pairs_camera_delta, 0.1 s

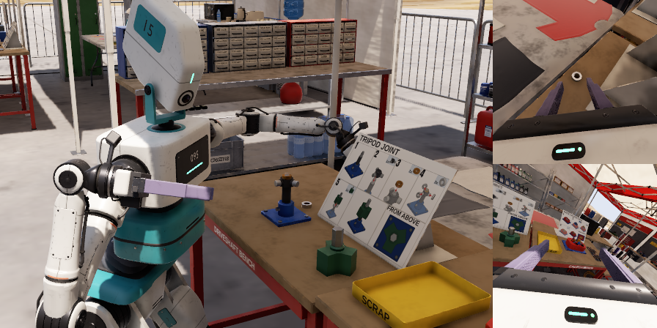R -78 57 1119, 99 13 1, 2 -5 -100, 128. L 460 71 1953, 61 77 -19, -34 4 -94, 59. Base. Camera 743, 0 -95 -31

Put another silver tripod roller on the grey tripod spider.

R: position x=+0 y=+0 z=+0 | L: position x=+12 y=+8 z=-7 rotation rx=+2.6 ry=+7.7 rz=-4.0 | base forward=+0 left=+0 turn_left=+0.0
